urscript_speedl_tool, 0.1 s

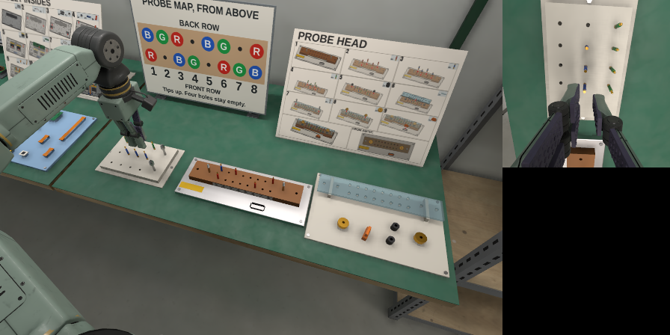R -298 525 530, 0 100 -1, 25 1 97, 15. Base. Camera 621, -1 77 63, 100 1 0

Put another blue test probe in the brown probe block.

speedl(in_tool([0.172, -0.001, 0.027, -0.08, 0.00, -0.08]), a=5)
rq_move(223)
set_base([0.000, 0.000, 0.00])
